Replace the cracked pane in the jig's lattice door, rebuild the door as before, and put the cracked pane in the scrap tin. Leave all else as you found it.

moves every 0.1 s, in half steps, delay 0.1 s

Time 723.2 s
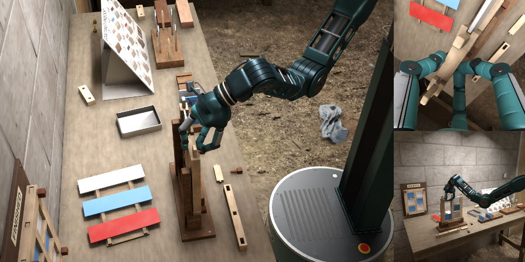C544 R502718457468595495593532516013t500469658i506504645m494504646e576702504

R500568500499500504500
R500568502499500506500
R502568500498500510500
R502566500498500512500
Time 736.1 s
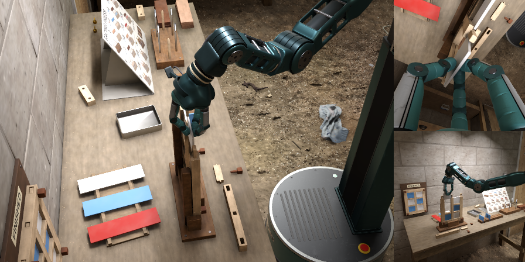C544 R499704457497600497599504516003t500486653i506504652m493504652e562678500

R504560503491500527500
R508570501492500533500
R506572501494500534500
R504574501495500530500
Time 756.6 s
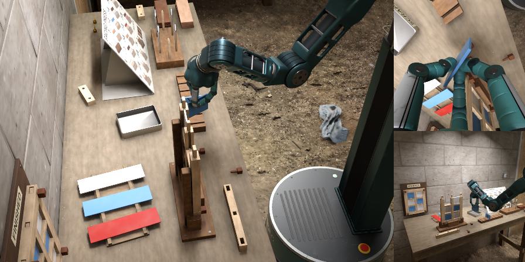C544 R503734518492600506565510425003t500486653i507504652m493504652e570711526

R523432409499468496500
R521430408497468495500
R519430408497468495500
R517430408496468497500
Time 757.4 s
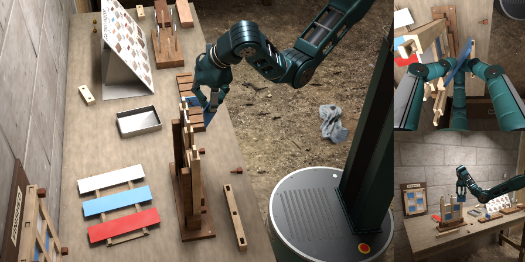C544 R511707482495600501592504460003t500486653i507504652m493504652e567694506

R482442416498452502500
R468454424497450504500
R457470440499454506500
R454482458501460508500
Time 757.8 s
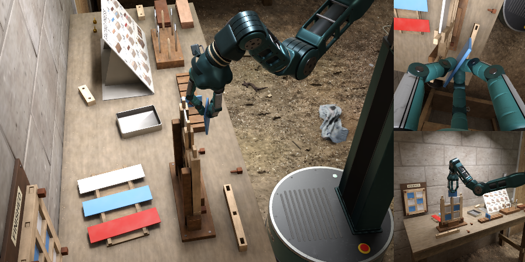C544 R508694463495600499600505493003t500486653i507504652m493504652e564680498

R460494475501470508500
R472498487501480506500
R487500496
hold
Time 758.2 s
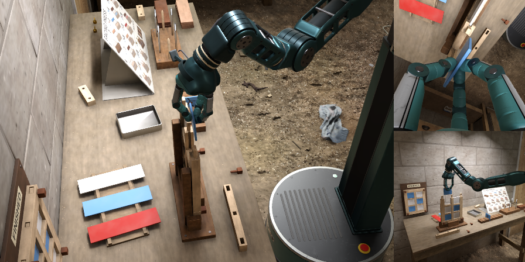C544 R499692457491600499598509517003t500486653i507504652m493504652e562673497

hold
R500502500
hold
R498504500499500504500
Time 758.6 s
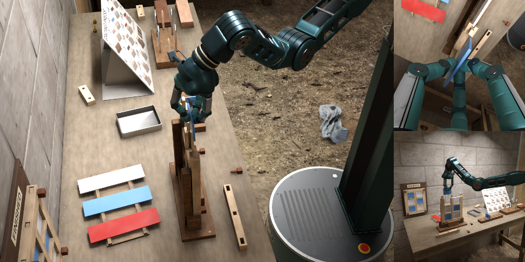C544 R499692457491600499598510517003t500486653i507504652m493504652e562673497

R500510498499500508500
R500524498499500508500
R500536500
R500538502
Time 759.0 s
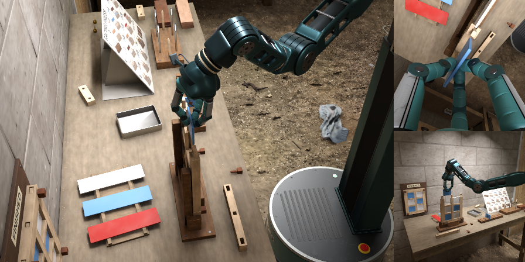C544 R499696456486599498598514517003t500486653i507504652m493504652e564679498

R500532502
R500526500
R500518500
R502514500
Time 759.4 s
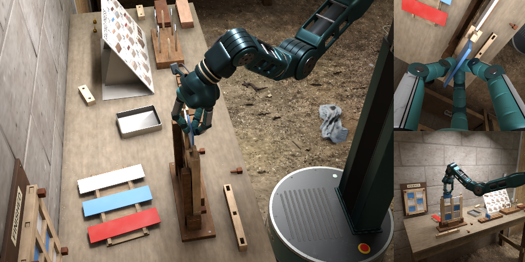C544 R499702456486599498598514517003t500486653i507504652m493504652e565682499

R500506500
hold
hold
hold
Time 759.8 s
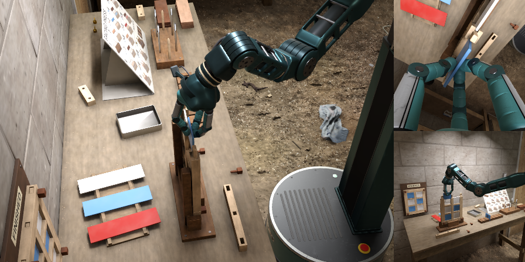C544 R499703456486599498598514517003t500486653i507504652m493504652e565683499

R500512502
R500526502502502502500
R502542500501502504500
R502550498499502506500
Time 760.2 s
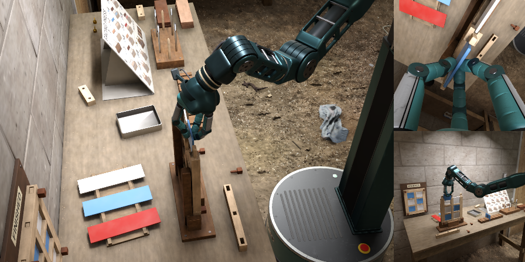C544 R499708456485599499598515516003t500486653i506504652m493504652e566686500

R502544500499502508500
R502532502498500510500
R502522500499500508500
R500516500499500506500i493496496
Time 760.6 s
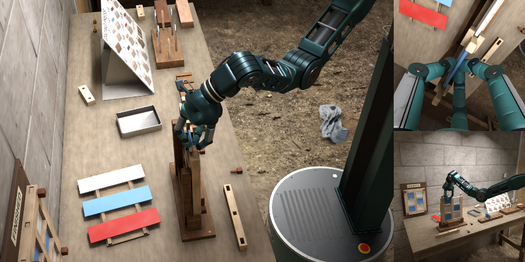C544 R499715457479598498597521515003t500486653i506504652m493504652e570693502

R500508500499500504500
hold
hold
hold
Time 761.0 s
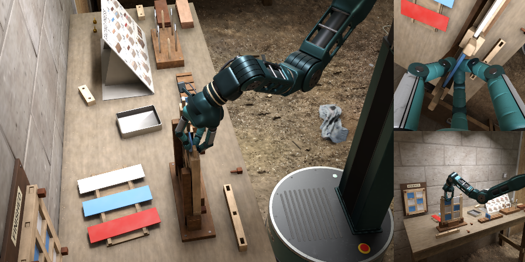C544 R499716456477597497596523515003t500486653i506504652m493504652e571695502

hold
hold
R498502500
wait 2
Rt500506497i495497497m505497497
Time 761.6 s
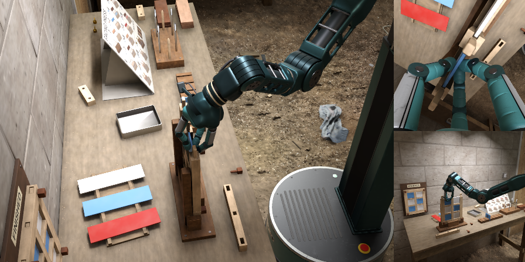C544 R499716456478597497596523515003t500486653i506504652m493504652e571694502

Rt500502499i498499499m502499499
Rt500499500i501500500m499500500
Rt500499500i501501500m499501500
Rt500498500i502501500m498501500
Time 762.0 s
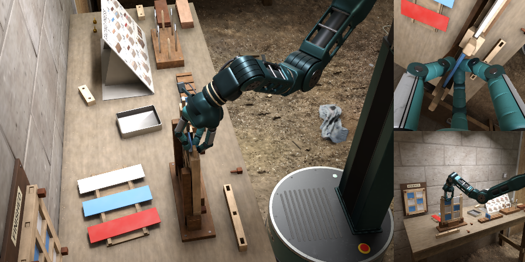C544 R499716456478597497596523515006t500484654i508504652m492505652e571694502

Rt500498500i502501500m498501500
Rt500495500i506504500m493504500
Rt500491499i511506500m488507500
Rt500487499i515509500m485509500
Rt500485499i516510500m484509500
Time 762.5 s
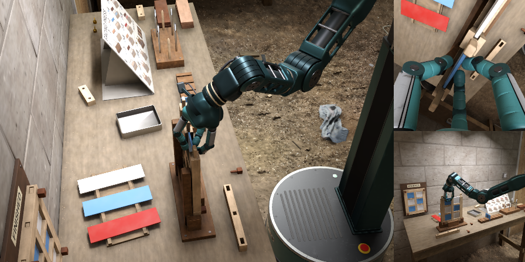C544 R499717456477597497596523515019t500479653i513508652m486508652e571694502

Rt500491499
hold
hold
hold
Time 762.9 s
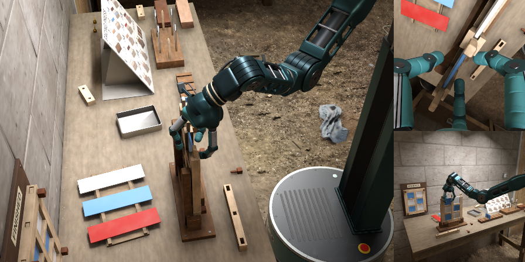C544 R499717456477597497596523515052t500465652i529517652m471517652e571694502

R500498502
R500484502
R500470500
R504460501
R512460502
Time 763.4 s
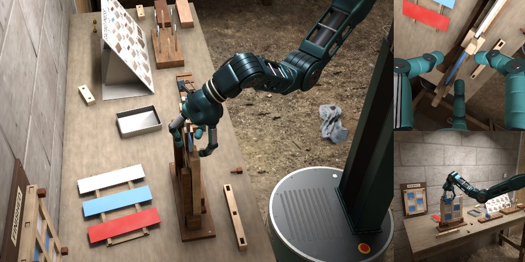C544 R499713457477597497596523515052t500465652i529517652m470517652e570693502

R526462504
R540468505
R550490504
R557514501
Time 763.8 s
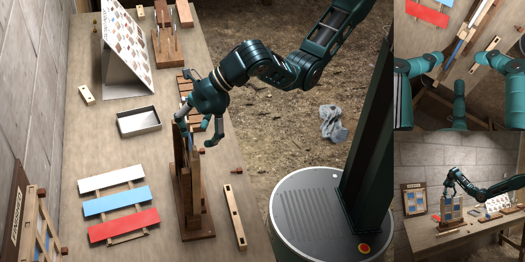C544 R505705457477597497596523515052t500465652i529517652m470517652e572694500

R559546498501500496500
R556570493501500494500
R548590490501500492500
R536598488501500492500
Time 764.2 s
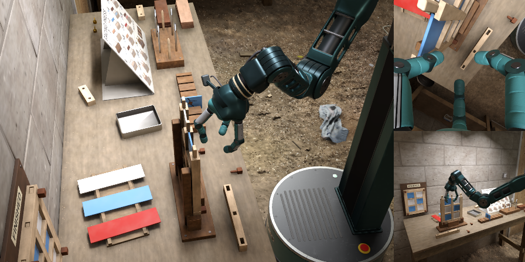C544 R516714457479598497597521515052t500465652i529517652m470517652e579701501

R527604486501500492500
R521606485501500492500
R516606487499498492500
R514606486499498492500
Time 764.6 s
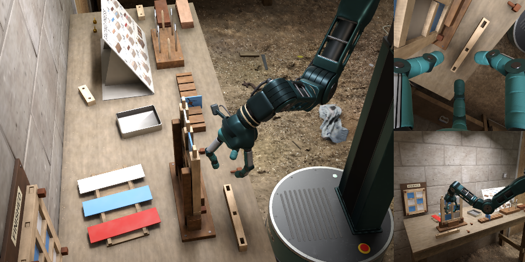C544 R523738454485599499598515516052t500465652i529517652m470517652e586710506

R514606486499500494500
R516602487501500494500
R518592489501500494500
R518576489499500496500
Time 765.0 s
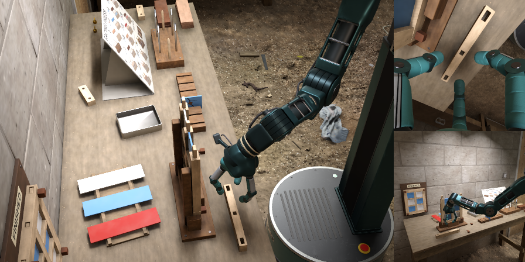C544 R526757451490600499598510516052t500465652i529517652m470517652e588712507

R513556492498500498500
R509534495
R504516499
hold
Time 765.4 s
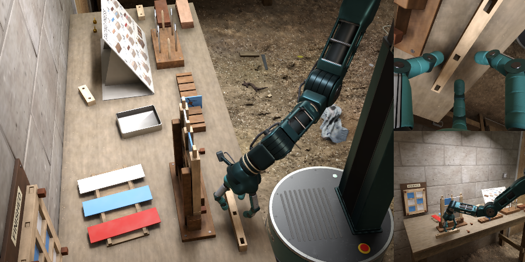C544 R529770449492600499598508516052t500465652i529517652m470517652e589713507

hold
hold
hold
R500512500500500498500t500501500i498499500m502499500
R500526498t500504500i496498500m504498500
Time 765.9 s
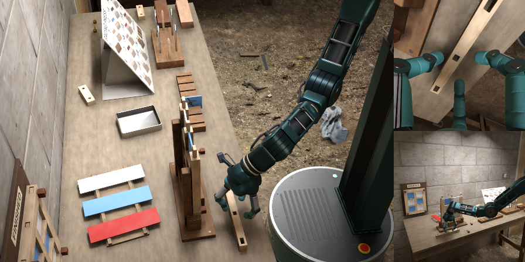C544 R529771449492600498598508516052t500465652i529517652m470517652e589713507

R498534498500500498500
R498534500t500504500i496498500m504498500
R500530500t500504500i496498500m504498500
R502524500m504498500
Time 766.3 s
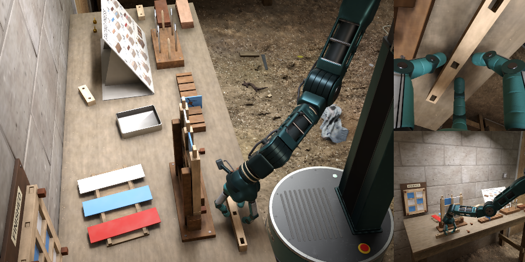C544 R529778449494600499598506516042t500470652i525514652m475515652e588711506

R502514500t500504500i496498500m504498500
R500504500i496498500m504498500
Rt500504500m504498500
Rt500504500i496498500m504498500
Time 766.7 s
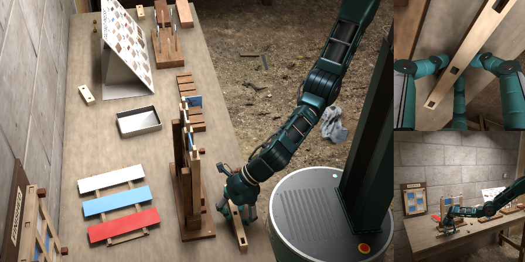C544 R529780449494600499598506516033t500474652i521512652m479512652e588711505

Rt500499500i496498500m504498500
Ri496498500m499500500
Ri495497500
Ri499500500m501500500
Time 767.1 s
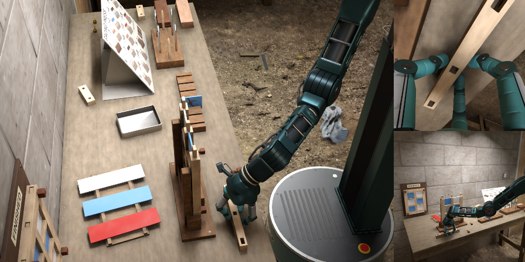C544 R529780449494600499598507516030t500473652i518510653m481511653e588711505

Rt500504499i497498498m506497498
Rt500508498i493496496m510494496
Rt500510497i491494495m511494495
Rm508495496
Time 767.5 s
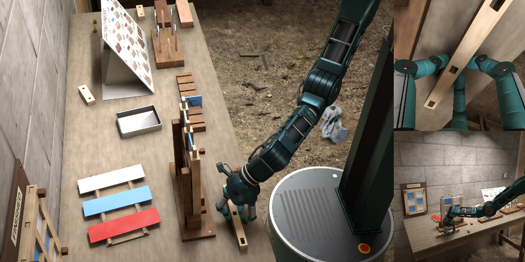C544 R529780449494600499598507516024t500474652i515508651m485509651e588711505

Rt500510496m506496497
Ri495496498m505497498
Ri495496498m504496498
Ri496496498m504496498
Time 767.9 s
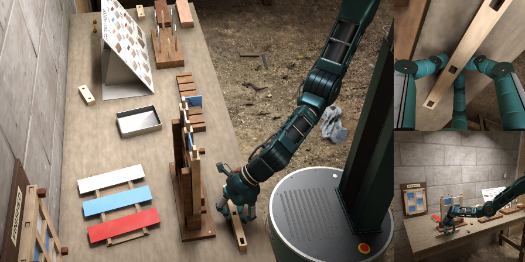C544 R529780449494600499598507516022t500474652i513508651m486508651e588711505

Ri496495497m504496497
Ri496495497m504495497
R500498500i496495497m504495498
R500484500i497495497m503495498
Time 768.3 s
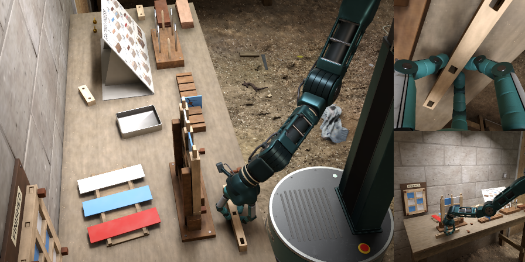C544 R529780449494600499598507516021t500474652i513508651m486508650e588711505

R500464500i497494497m503495498
R497440504i497494498m503494498
R493420505i497494498m503494498
R486402510i497494498m503494498
